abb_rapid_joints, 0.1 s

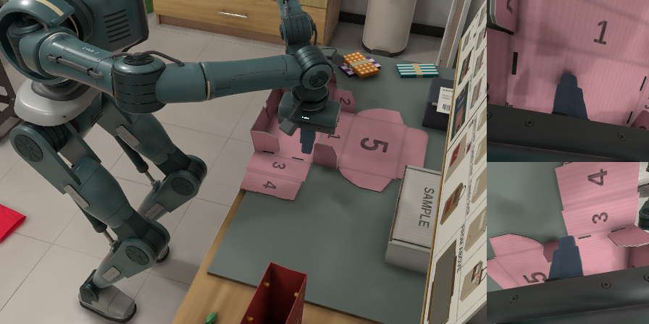R joints 99 25 -102 64 -73 81 -53, 583 -142 93, 0 14 -99, -100 0 0, 0. L joints 89 25 -98 88 81 -64 67, 541 43 26, 25 -20 -95, -1 -98 21, 0. Torso joints 301. Base. Camera 754 -1030 851, -25 70 -67, 94 33 0
T_ROB_R: MoveAbsJ [98.6,24.7,-102.2,64.0,-72.7,80.8,-53.0], vmax, fine, tool0;
T_ROB_R: g_MoveTo 0.0;
T_ROB_L: MoveAbsJ [88.8,24.8,-98.2,87.9,81.1,-64.3,66.6], vmax, fine, tool0;
T_ROB_L: g_MoveTo 0.0;
Set_torso [300.8];
Set_base [0.0,0.0,0.0];

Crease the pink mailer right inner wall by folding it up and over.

T_ROB_R: MoveAbsJ [99.2,29.6,-106.1,69.9,-77.6,82.0,-52.0], vmax, fine, tool0;
T_ROB_L: MoveAbsJ [87.5,24.1,-99.0,86.6,80.7,-63.5,66.3], vmax, fine, tool0;
Set_torso [299.9];
